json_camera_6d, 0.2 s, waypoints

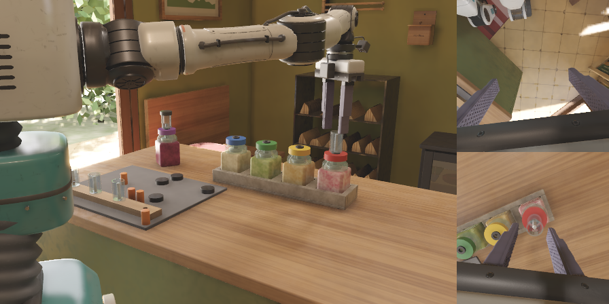R 268 -65 1121, 0 96 27, 43 24 -87, 52. L -668 -80 849, 0 96 27, -94 9 -33, 128. Base. Camera 439, 0 -96 -27
{"right": {"position": [0.268, -0.065, 1.121], "rotation": [0.901, -0.117, 0.417, 0.433, 0.243, -0.868], "gripper": 0.052}, "left": {"position": [-0.668, -0.080, 0.849], "rotation": [0.343, 0.252, -0.905, -0.939, 0.092, -0.330], "gripper": 0.128}, "base": [0.000, 0.000, 0.000]}

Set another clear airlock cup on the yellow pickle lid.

{"right": {"position": [0.230, -0.081, 1.113], "rotation": [0.886, -0.126, 0.447, 0.464, 0.239, -0.853], "gripper": 0.052}, "left": {"position": [-0.668, -0.080, 0.849], "rotation": [0.343, 0.252, -0.905, -0.939, 0.092, -0.330], "gripper": 0.128}, "base": [0.000, 0.000, 0.000]}
